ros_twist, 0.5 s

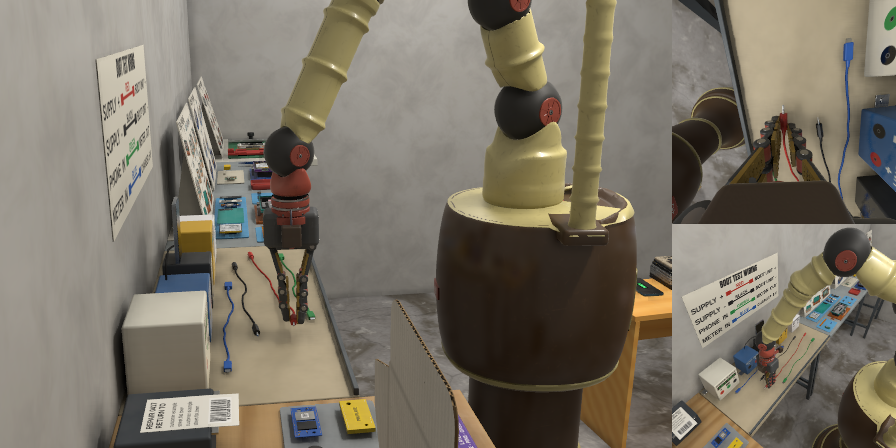R 485 259 50, 0 -1 -100, 100 8 0, 10. Base. Camera 401 1433 538, 1 -96 -27, -100 -1 -1

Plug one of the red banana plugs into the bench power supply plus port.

twist: {linear: {x: 0.029, y: 0.159, z: 0.012}, angular: {x: 0.01, y: -0.01, z: -1.28}}
gripper: {position: 0.000}
cmd_vel: {linear: {x: 0.000, y: 0.000}, angular: {z: 0.000}}
